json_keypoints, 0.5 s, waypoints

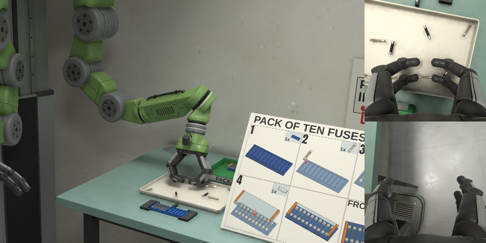R 321 -320 56, 53 20 -82, 15 -98 -13, 126, tips 18 -74 147, 18 74 147, -18 74 147, -18 -74 147. L 494 180 10, 12 -35 -93, -94 -33 0, 20, tips 18 18 131, 18 -18 131, -18 -21 131, -18 21 131. Base. Camera 1387 -953 590, -61 75 -26, 77 64 4
{"right": {"points": [256.8, -343.0, 155.2, 309.5, -248.0, 66.1, 332.0, -391.0, 46.7], "thumb": [18.4, -73.8, 146.7], "index": [18.4, 73.7, 146.7], "middle": [-18.4, 73.7, 146.7], "ring": [-18.4, -73.6, 146.7]}, "left": {"points": [479.9, 222.0, 121.8, 475.5, 173.0, 10.5, 513.2, 186.1, 10.4], "thumb": [18.4, 18.1, 130.6], "index": [18.4, -17.8, 130.8], "middle": [-18.4, -21.0, 130.7], "ring": [-18.4, 21.2, 130.7]}, "base": [0.0, 0.0, 0.000]}

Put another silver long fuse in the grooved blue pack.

{"right": {"points": [256.8, -342.9, 155.2, 309.5, -247.9, 66.2, 332.1, -391.0, 46.7]}, "left": {"points": [479.8, 222.1, 120.5, 478.3, 173.9, 9.3, 510.0, 185.0, 9.2], "thumb": [18.4, 16.7, 129.4], "index": [18.4, -12.6, 128.6], "middle": [-18.4, -13.9, 128.6], "ring": [-18.4, 13.7, 128.5]}, "base": [0.2, 0.0, 0.000]}
